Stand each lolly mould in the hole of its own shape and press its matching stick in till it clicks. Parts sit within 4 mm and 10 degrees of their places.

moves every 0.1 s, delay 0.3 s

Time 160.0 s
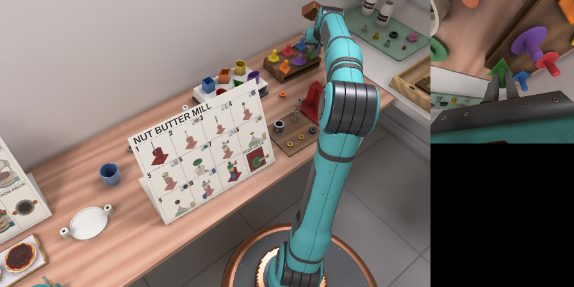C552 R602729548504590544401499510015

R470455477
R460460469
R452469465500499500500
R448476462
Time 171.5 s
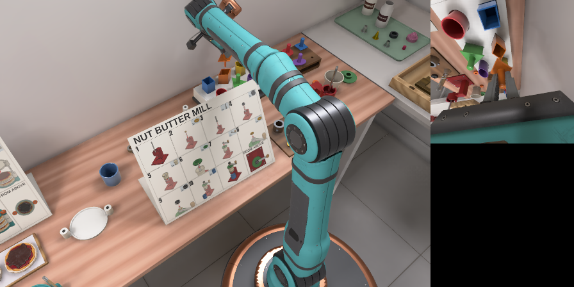C552 R511704508534590528437500578014

hold
hold
R501499499
hold
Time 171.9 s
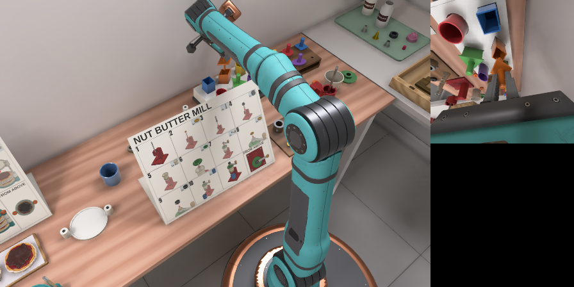C552 R511707508533590528437499578014

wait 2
R500510499500501500500
R501521499
R501529499500501499500
R501527499
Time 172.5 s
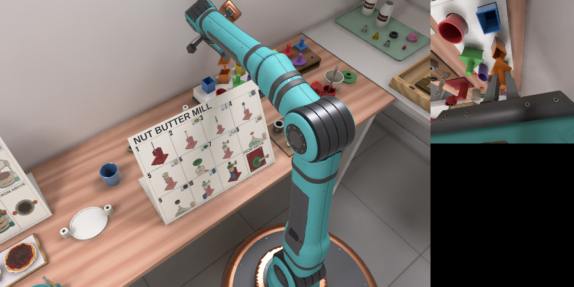C552 R511707508533590528437499578014

R500520499
R500515499
R500511499
R501509499
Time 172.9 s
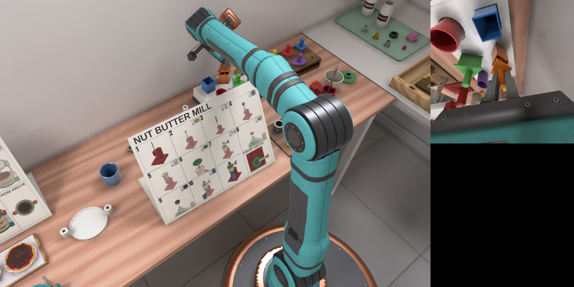C552 R511717508535590527438500579014

hold
R501505499
hold
hold
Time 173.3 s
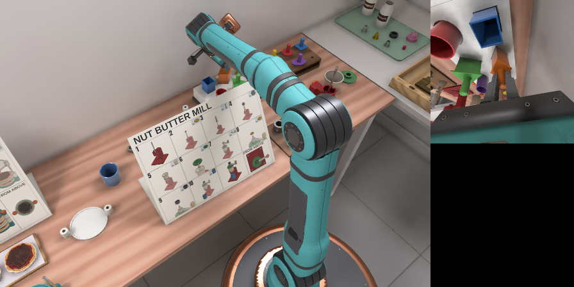C552 R511720508534590528438499579014

R500502499
R500499499500500500518
R500498499
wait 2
R500496498
R500491498
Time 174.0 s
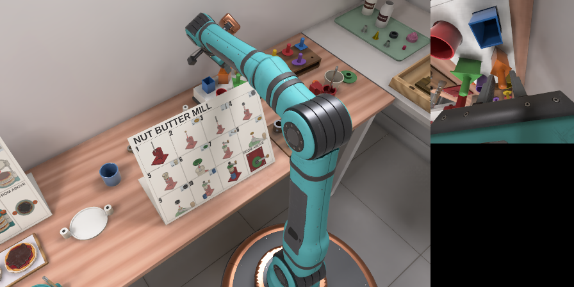C552 R511720508534590528438500579032

R500482499
R500471499
R503464500
R514460503500499500500
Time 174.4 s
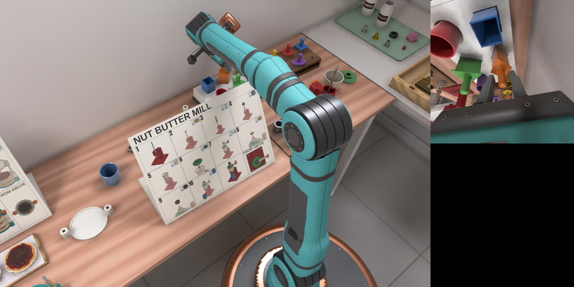C552 R511719508534590528438499579032

R530462507500496500503
R547472512500490500500
R558484516500485500500
R564496518500481500500
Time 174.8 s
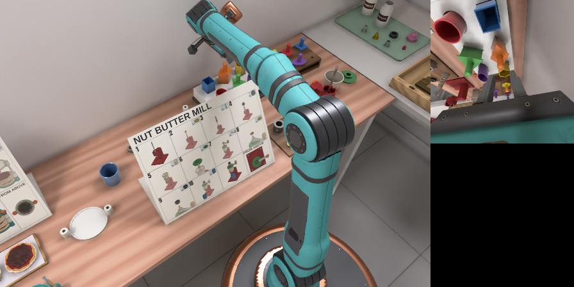C552 R513707509534590528438500578032

R565504519500479500500
R565510518501479499500
R565514517501478499500
R564517517501478499500
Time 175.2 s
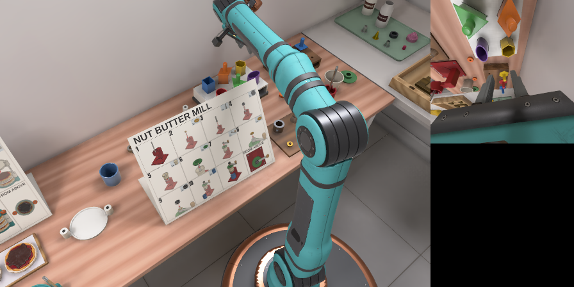C552 R532702515528590532425500566035

R564519518500478500500
R563519518500479500500
R562519517501480500500
R559518515501484500500
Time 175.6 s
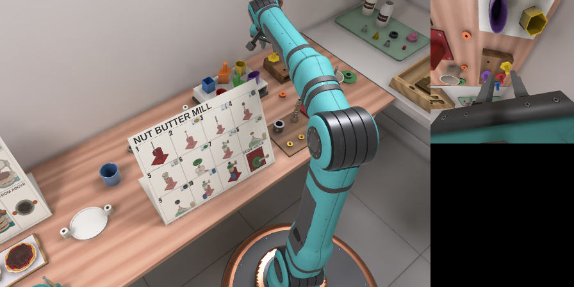C552 R554708521520590539411500545035

R554516513501488499500
R543512511
R531510509500497499500
R517508507
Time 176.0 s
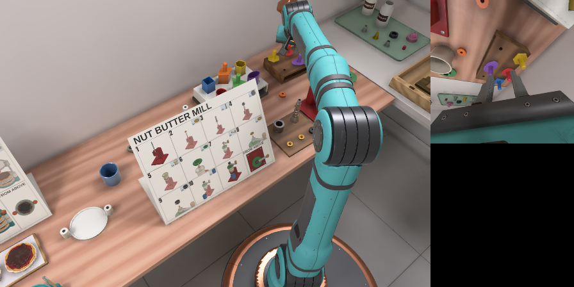C552 R575714528510590542403500524035

R508510505
R503510504
R501508503
R501504502
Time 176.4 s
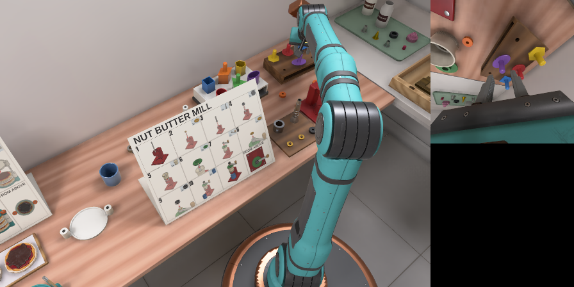C552 R585718531509590543402500520035

hold
hold
hold
R500506502
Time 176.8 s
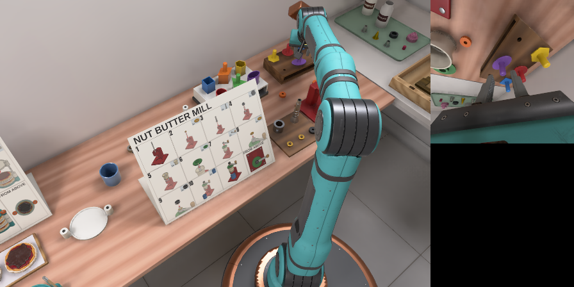C552 R585722533509590543402501520035

R501514506501499501500
R502522510
R503523510
R502519508500500500500
R501514506
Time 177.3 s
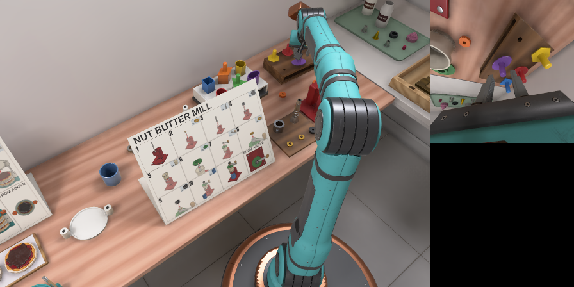C552 R585724534509590543402500520035

R501507503
R501504501
hold
hold
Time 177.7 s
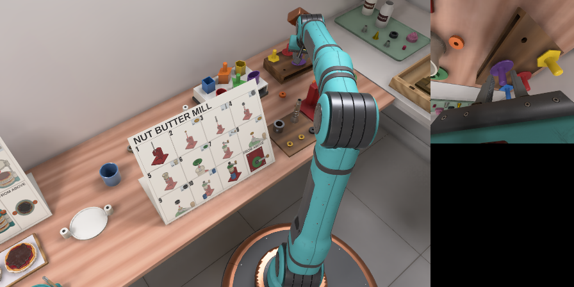C552 R586731537508590543402500519035

hold
R500498499500500500475
hold
hold
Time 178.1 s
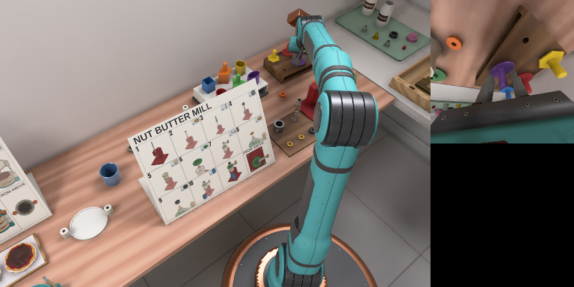C552 R586732538508590543402500519035

hold
hold
R500498499500500500495
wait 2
R500490498
R500480498
R500467498
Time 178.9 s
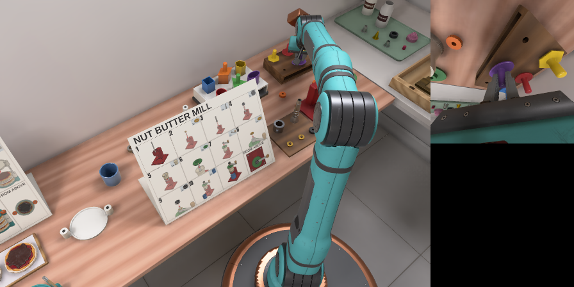C552 R586732538508590543402500519014

R498460498
R491455493500499500500
R481455487500497500500
R468460478501493500500
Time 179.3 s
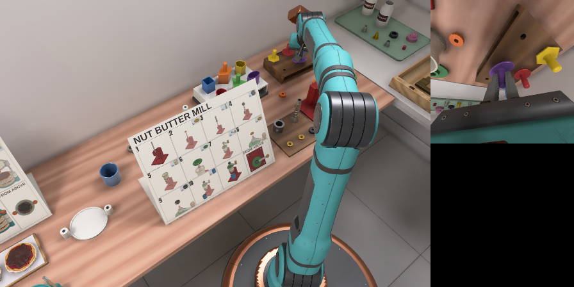C552 R586727538508590543402500519014

R458468472501490500500
R451475467500487500500
R448481465500486500500
R447486464500485501500
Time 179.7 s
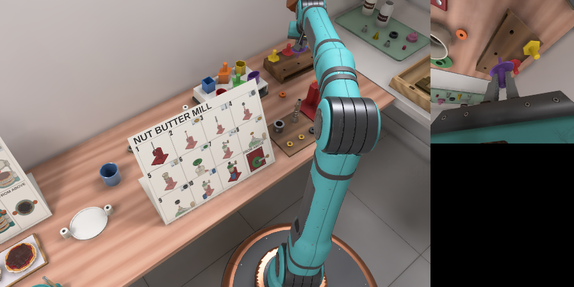C552 R581713535507590543401500516014

R446489464500485501500
R446490464500485501500
R446491465500486501500
R451493467500488501500
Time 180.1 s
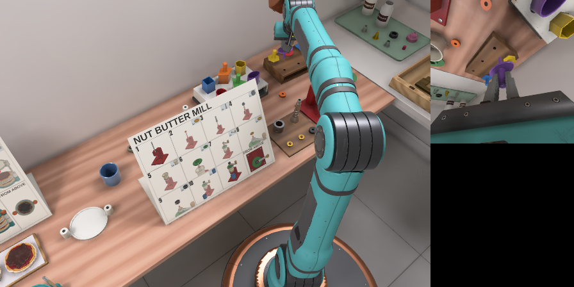C552 R564706523501590544400501501014

R457494470499492501500
R467496477
R476499483500498500500
R487505491500499500500
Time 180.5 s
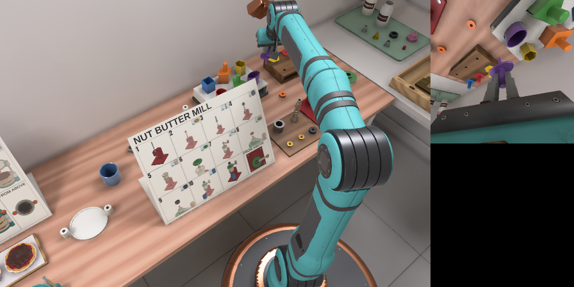C552 R547703512493590544401500484014

R494509495
R499510498
R500509499
hold
